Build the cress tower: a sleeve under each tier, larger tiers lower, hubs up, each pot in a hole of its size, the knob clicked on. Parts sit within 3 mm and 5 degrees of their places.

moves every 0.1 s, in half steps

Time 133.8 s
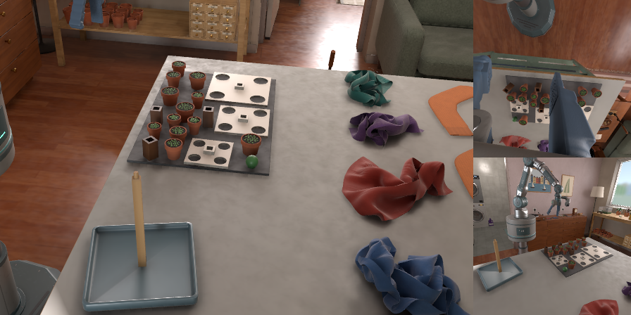C535 R409638601500600501529499596090e347515558

R497498499
B504503500
B515510500
B529520500
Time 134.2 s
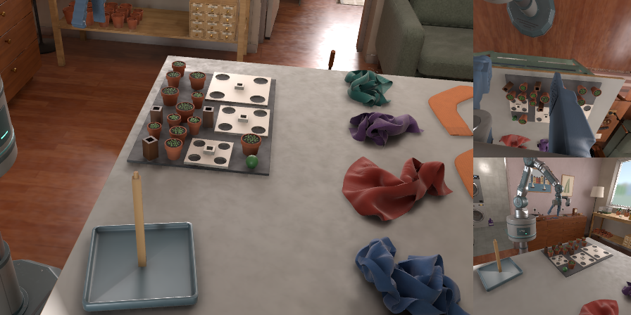C535 R412638602501600501529499596090e350515559

B540527500
B543529500
B539526500
B529519500
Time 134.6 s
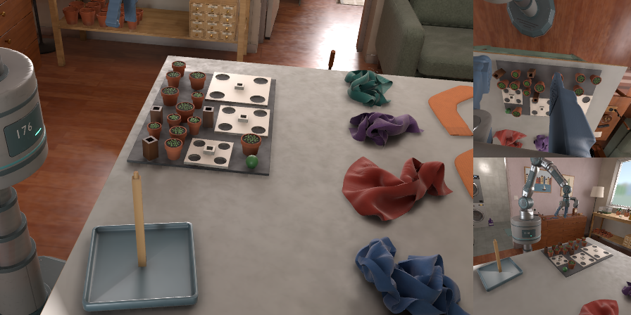C535 R433639608500600501529499596090e368515565

B514510500
hold
hold
hold
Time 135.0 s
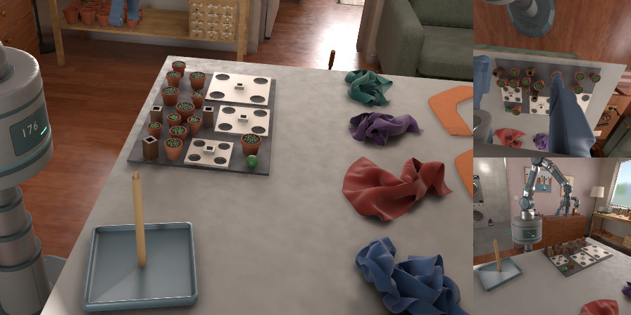C535 R433638608501600501529499596090e371515566

hold
hold
hold
hold
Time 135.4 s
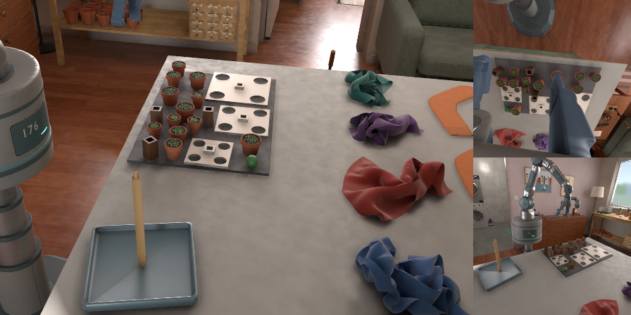C535 R434638609500600501529499596090e372515566

hold
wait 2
R497506499e503510501
R497522499e503524501
R496540497e504540503
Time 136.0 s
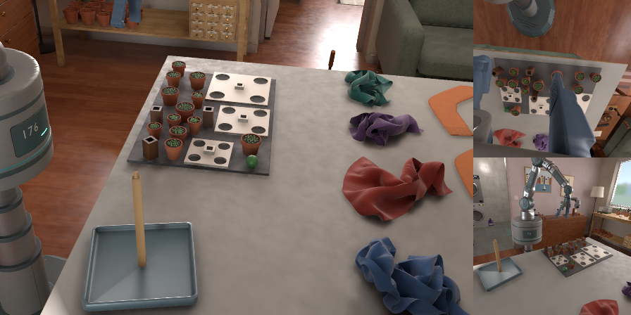C535 R434639609500600501529499596090e372517566

R496550497e506546504
R497550499e506546504
R497546499e504544503
R497538499e500544500
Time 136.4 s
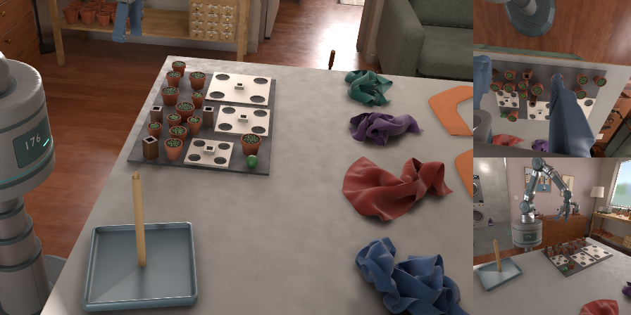C535 R434651609500600501529499596090e373526567

R496538497e500544500
R497540499e500544500
R497538499e500544500
R497526499e494540496
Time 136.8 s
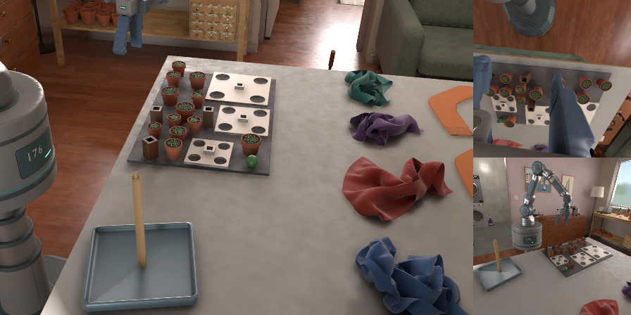C535 R434659609500600501529499596090e373535567

hold
hold
hold
hold
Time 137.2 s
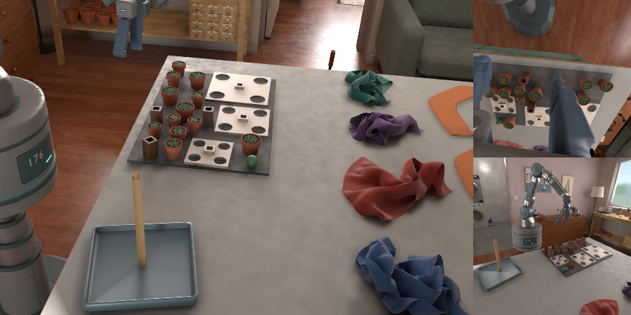C535 R434660609500600501529499596090e372538566

hold
R505500487502498510460
R513504476507494519460
R520520467509492529460
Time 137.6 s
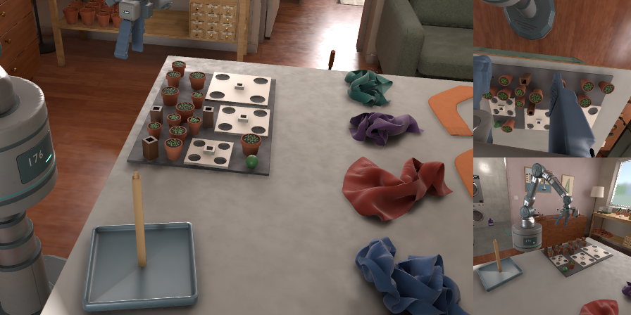C535 R435661607494600502528499596090e375539566

R519534465509490533500
R515544466509490538467
R516544468509490538500
R514542469506490537500
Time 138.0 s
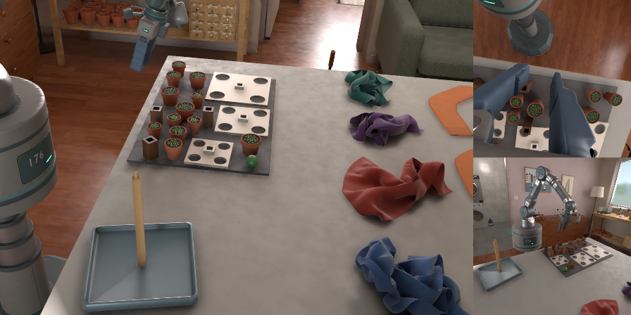C535 R439669600469595507521499598041e393546567

R514540469506490537500
R514540469506490537500
R515542466506490537500
R517542466504490536500
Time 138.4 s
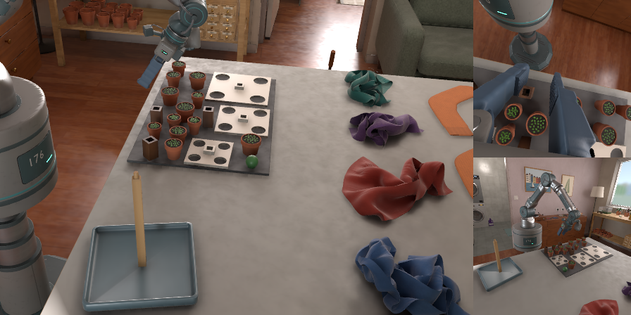C535 R443677595448585508515500599041e411560568

R518542463504490536500
R521536464502492532500
R519530465502494528500
R510516478
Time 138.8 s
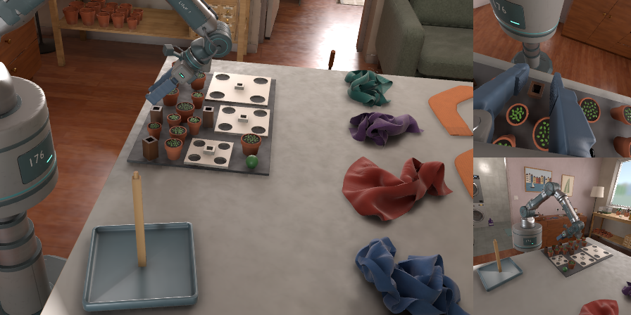C535 R448685587428569505508500600041e427577567

R502506490501498506500
hold
hold
hold
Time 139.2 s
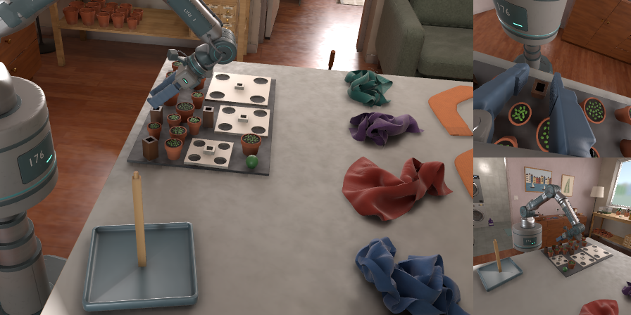C535 R448687586426567505507500600041e428579567

hold
hold
R495496498
R495494498
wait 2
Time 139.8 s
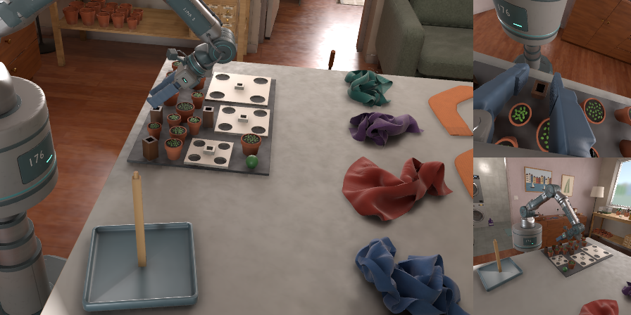C535 R448686586426567505507500600041e428579567

hold
R499516498500502500500
R498534496
R498546496500504500500
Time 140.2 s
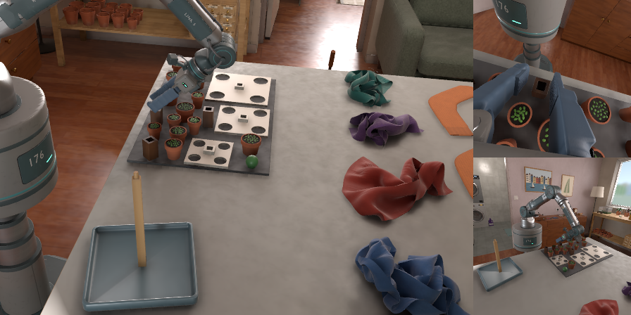C535 R448691586426567506508500600041e430581567

R499544498
R497534499
R497522499
R498508496
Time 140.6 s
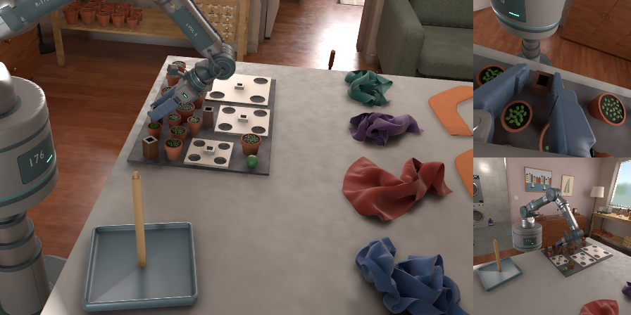C535 R448697586426567506509500600041e432586567

hold
hold
R496498497
R496498497502500499476
hold
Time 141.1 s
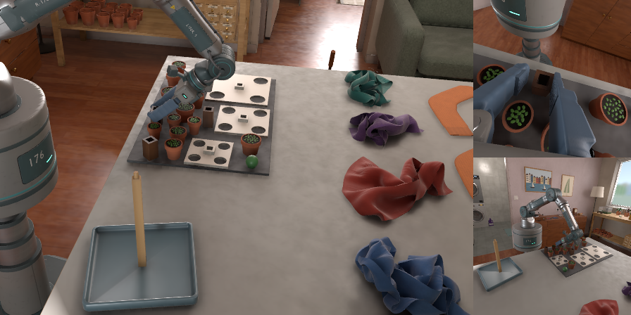C535 R448698585426567507509500600040e432586566

hold
hold
hold
hold
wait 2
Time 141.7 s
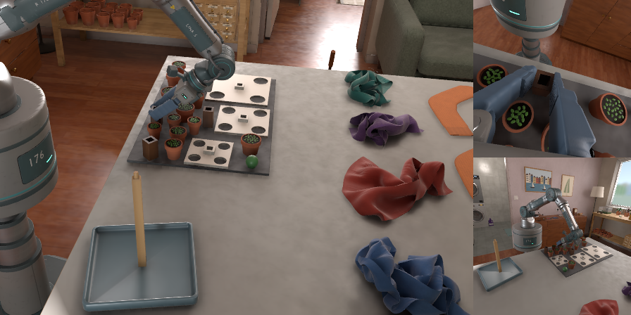C535 R448697585426567507509500600028e432586566

R498474496500496500500
R498448490500492500500
R499420470499482498500
R498408444500474500500
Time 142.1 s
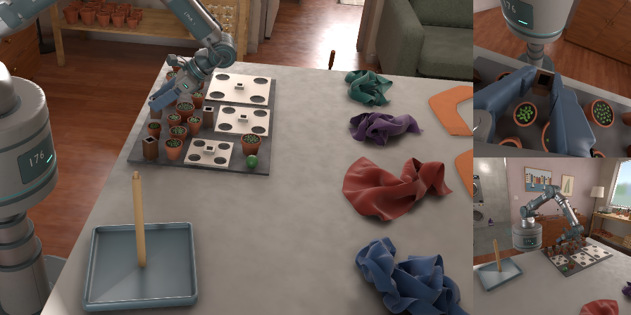C535 R448687582426568501501500600028e429580566

R500408420500470500500
R502418404499466503500
R501428394499464503500
R501434389499462503500
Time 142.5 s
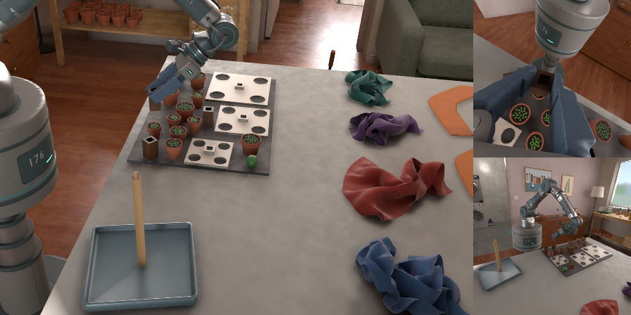C535 R449673565427567487481499598028e423570561

R502440386498460501500
R501444385498460501500
R502448382498458501500
R504450381498458501500
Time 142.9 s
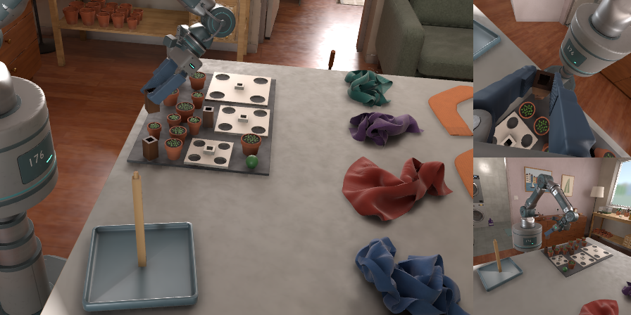C535 R450662543433567468456499590028e417562555

R504454381498458501500
R505456383498458501500
R505458383500458500500
R505460383500458500500
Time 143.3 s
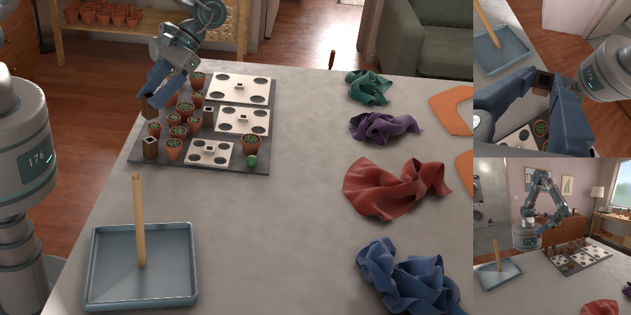C535 R451653520445567451433499574028e409555549

R504462381499458498500
R507462382497456499500
R507462382497456499500
R507462382500458500500
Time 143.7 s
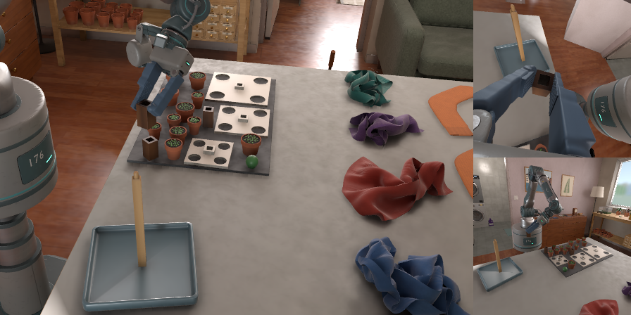C535 R453645493464567435413500549028e400548543

R506464380500460500500
R506464380500460500500
R506464380497458499500
R507466382499460498500
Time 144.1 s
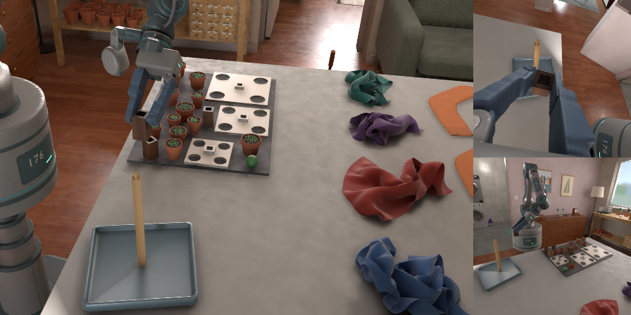C535 R454638470482567428403500524028e390543537

R507468382499462498500
R507470382500464500500
R507472382500464500500
R507476387499468498500
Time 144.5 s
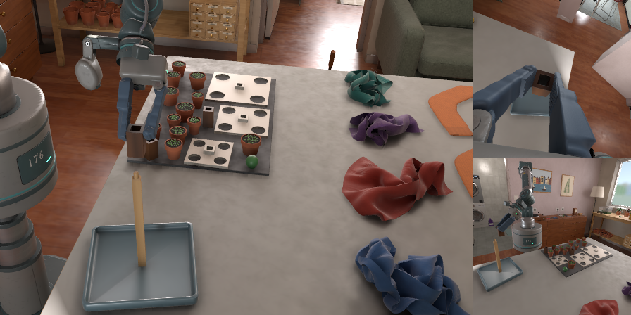C535 R456633446500568426400500500028e383541530

R504486405497474499500
R503496430497480499500
R502500462
hold
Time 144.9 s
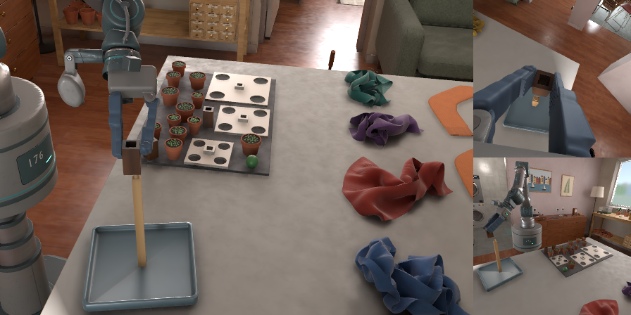C535 R457632433509567426401500489028e381542525

hold
hold
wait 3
R500498504
hold
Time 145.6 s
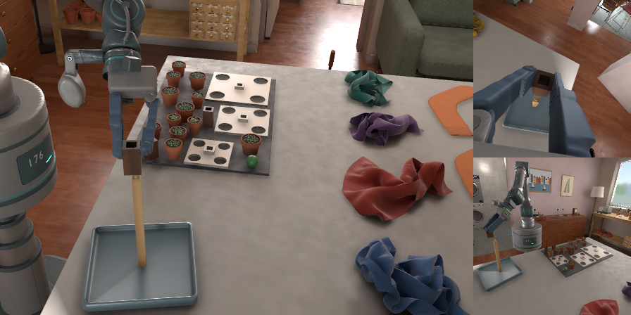C535 R457632433509567426401500489028e381542525

hold
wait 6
R498498505
R500500509
R499504522
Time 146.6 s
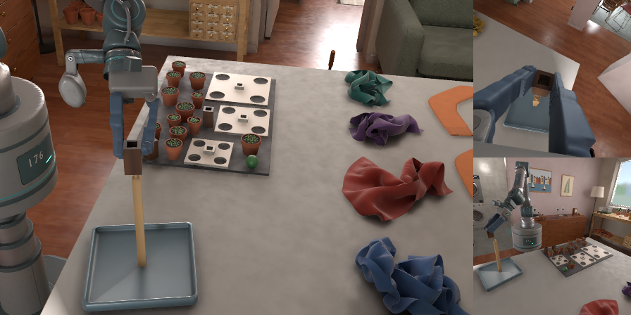C535 R457633434509567426401500489028e381542525

R501512535
R498520529498500501500
R498528514
R499526503
